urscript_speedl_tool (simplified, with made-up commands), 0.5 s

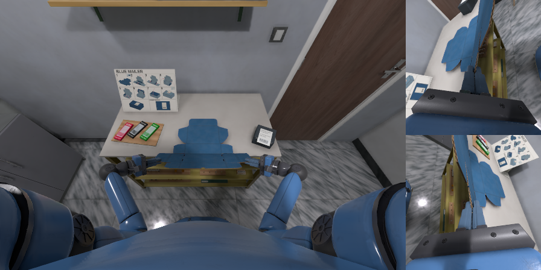R 239 715 333, -74 49 46, 0 -69 72, 6. L -237 715 333, 75 48 46, 0 69 -72, 6. Base. Head 0 55. Camera 1628, 0 82 57, 100 0 0

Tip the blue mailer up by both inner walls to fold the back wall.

right: speedl(in_tool([-0.073, -0.032, 0.069, -0.49, 0.00, -0.53]), a=5)
right: rq_move(255)
left: speedl(in_tool([-0.074, 0.031, 0.067, 0.49, 0.00, 0.55]), a=5)
left: rq_move(255)
set_base([0.000, 0.000, 0.000])
set_head([0.00, 0.00])
